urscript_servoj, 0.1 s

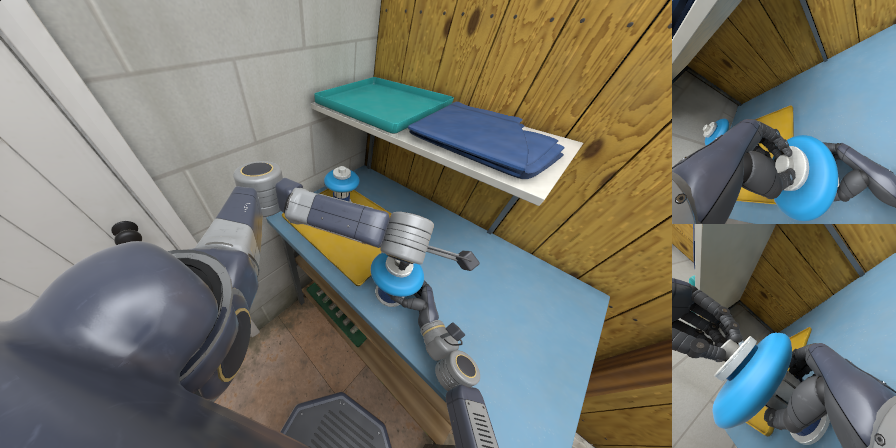R joints -79 -5 54 83 108 -23 -20, 467 71 71, 11 99 -10, 99 -11 1, 58, tips 17 9 124, 21 82 125, 4 81 125, -12 86 121, -27 80 109. L joints 29 83 -90 112 46 -93 89, 464 71 178, 1 0 -100, -99 -14 -1, 20, tips 15 -32 123, 23 -63 124, 3 -71 126, -13 -61 122, -27 -63 109. Torso joints 605. Base. Camera 101 43 648, 59 37 -72, 53 -85 0
servoj([-1.3757, -0.0918, 0.9427, 1.4513, 1.8841, -0.3967, -0.3577]) # right
rq_move(102) # right
set_thumb([0.017, 0.009, 0.124]) # right
set_index([0.021, 0.082, 0.125]) # right
set_middle([0.004, 0.081, 0.125]) # right
set_ring([-0.012, 0.086, 0.121]) # right
set_little([-0.027, 0.080, 0.109]) # right
servoj([0.4999, 1.4451, -1.5691, 1.9585, 0.8006, -1.6217, 1.5584]) # left
rq_move(202) # left
set_thumb([0.015, -0.032, 0.123]) # left
set_index([0.023, -0.063, 0.124]) # left
set_middle([0.003, -0.071, 0.126]) # left
set_ring([-0.013, -0.061, 0.122]) # left
set_little([-0.027, -0.063, 0.109]) # left
set_torso([0.605])
set_base([0.000, 0.000, 0.0000])

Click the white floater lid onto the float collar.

servoj([-1.3747, -0.0892, 0.9436, 1.4487, 1.8857, -0.3984, -0.3597]) # right
rq_move(88) # right
set_thumb([0.017, 0.006, 0.124]) # right
set_index([0.021, 0.086, 0.125]) # right
set_middle([0.004, 0.085, 0.125]) # right
set_ring([-0.012, 0.090, 0.121]) # right
set_little([-0.027, 0.083, 0.109]) # right
servoj([0.5019, 1.4445, -1.5685, 1.9571, 0.8023, -1.6215, 1.5559]) # left
rq_move(189) # left
set_thumb([0.015, -0.030, 0.122]) # left
set_index([0.024, -0.067, 0.124]) # left
set_middle([0.003, -0.075, 0.126]) # left
set_ring([-0.013, -0.066, 0.122]) # left
set_little([-0.027, -0.068, 0.109]) # left
